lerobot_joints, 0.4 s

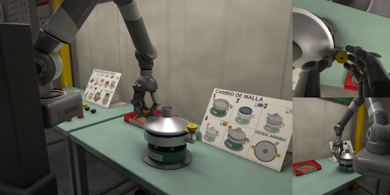R joints 62 32 36 121 -42 43 -92, 451 -228 194, 0 0 -100, 23 97 0, 33, tips 0 -27 175, 30 20 176, 0 29 179, -30 19 176. Torso joints 865. Base. Camera -535 -652 542, 89 38 -25, 39 -92 -2
{"j1.pos": 61.5, "j2.pos": 31.5, "j3.pos": 36.4, "j4.pos": 120.8, "j5.pos": -42.2, "j6.pos": 43.4, "j7.pos": -91.8, "grip.pos": 21, "thumb_x.pos": 0.0, "thumb_y.pos": -26.9, "thumb_z.pos": 175.4, "index_x.pos": 30.3, "index_y.pos": 20.2, "index_z.pos": 175.9, "middle_x.pos": 0.0, "middle_y.pos": 29.1, "middle_z.pos": 178.6, "ring_x.pos": -30.3, "ring_y.pos": 19.1, "ring_z.pos": 176.0, "t1.pos": 865.3, "forward.pos": 0.0, "left.pos": 0.0, "turn_left.pos": 0.0}

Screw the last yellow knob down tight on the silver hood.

{"j1.pos": 52.5, "j2.pos": 28.7, "j3.pos": 25.7, "j4.pos": 121.1, "j5.pos": -31.6, "j6.pos": 40.1, "j7.pos": -46.2, "grip.pos": 12, "thumb_x.pos": 0.0, "thumb_y.pos": -23.3, "thumb_z.pos": 174.3, "index_x.pos": 30.3, "index_y.pos": 24.7, "index_z.pos": 176.9, "middle_x.pos": 0.0, "middle_y.pos": 22.3, "middle_z.pos": 176.6, "ring_x.pos": -30.3, "ring_y.pos": 24.2, "ring_z.pos": 177.0, "t1.pos": 865.2, "forward.pos": 0.0, "left.pos": 0.0, "turn_left.pos": 0.0}
